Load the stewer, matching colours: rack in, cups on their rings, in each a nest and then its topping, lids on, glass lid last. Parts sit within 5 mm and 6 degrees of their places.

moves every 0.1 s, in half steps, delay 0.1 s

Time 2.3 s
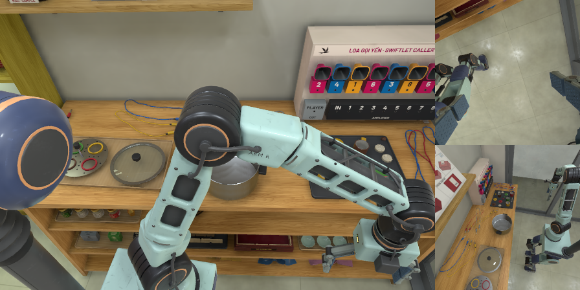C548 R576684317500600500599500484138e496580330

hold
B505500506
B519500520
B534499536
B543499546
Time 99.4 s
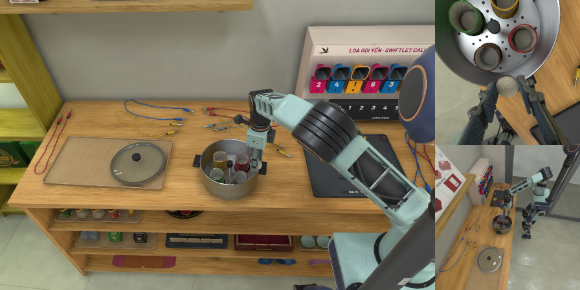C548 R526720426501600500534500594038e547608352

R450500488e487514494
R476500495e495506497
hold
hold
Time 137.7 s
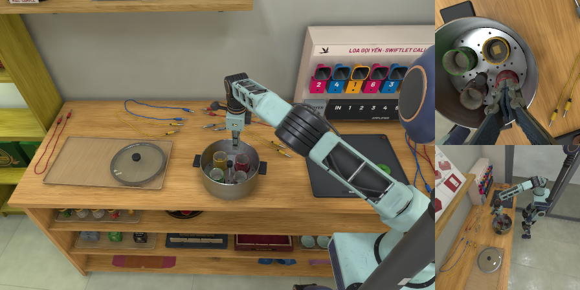C548 R511721449500600500517500599000e543625371

R530522475
R530534477
R519542485
R508548493
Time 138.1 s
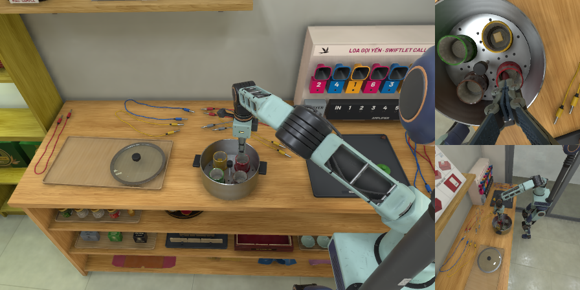C548 R517727444500600500517500599000e543622368

R503544499
R502540501
R500532500
R500522500e491516500
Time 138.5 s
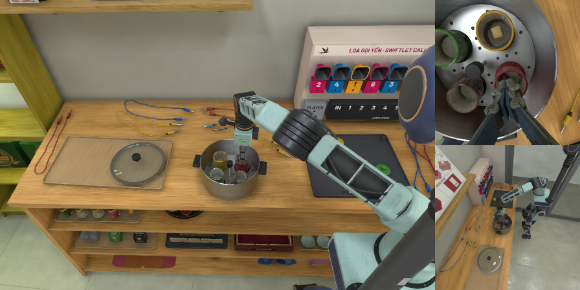C548 R518736444500600500517500599000e542626369

R500512500e494510499
hold
hold
hold
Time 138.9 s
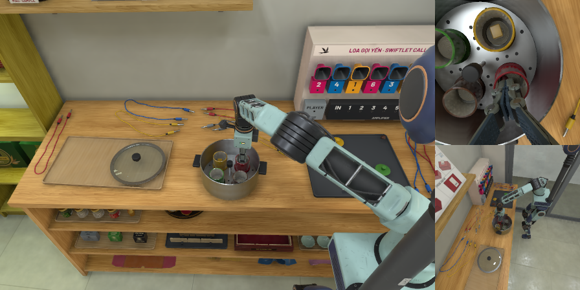C548 R517738444500600500517500599000e541628369

R500502500
R499502502
R500502504
R502502505
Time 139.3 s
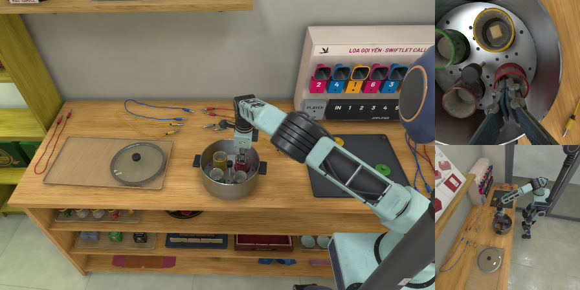C548 R517738444500600500517500599000e541628369

R502502505
R501502507
R500502509
R502502510
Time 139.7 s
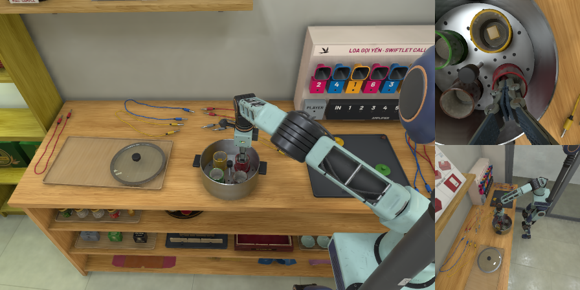C548 R518738445500600500517500599000e541628370

R501502512
R502502510
hold
hold
